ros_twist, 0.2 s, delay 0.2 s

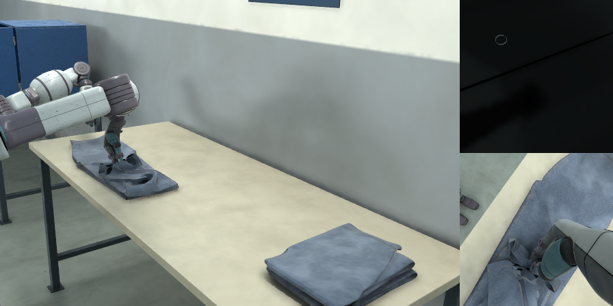R 716 81 54, 0 -67 -74, 1 74 -67, 0, tips 21 46 153, 30 65 155, 6 66 153. L 783 537 105, -1 -11 -99, 0 99 -11, 50, tips 22 -23 154, 30 -93 155, 6 -93 155. Base. Camera -68 -1657 733, 58 75 -32, 80 -60 3

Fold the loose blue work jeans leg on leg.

right_twist: {linear: {x: 0.001, y: 0.020, z: 0.017}, angular: {x: 0.02, y: 0.00, z: 0.00}}
right_gripper: {position: 0.045}
right_thumb: {thumb_x: 0.000, thumb_y: 0.000, thumb_z: 0.000}
right_index: {index_x: 0.000, index_y: 0.000, index_z: 0.000}
right_middle: {middle_x: 0.000, middle_y: -0.003, middle_z: -0.005}
left_twist: {linear: {x: 0.000, y: 0.000, z: 0.000}, angular: {x: 0.00, y: 0.00, z: 0.00}}
left_gripper: {position: 0.049}
left_thumb: {thumb_x: 0.000, thumb_y: 0.000, thumb_z: 0.000}
left_index: {index_x: 0.000, index_y: 0.000, index_z: 0.000}
left_middle: {middle_x: 0.000, middle_y: 0.000, middle_z: 0.000}
cmd_vel: {linear: {x: 0.000, y: 0.000}, angular: {z: 0.00}}
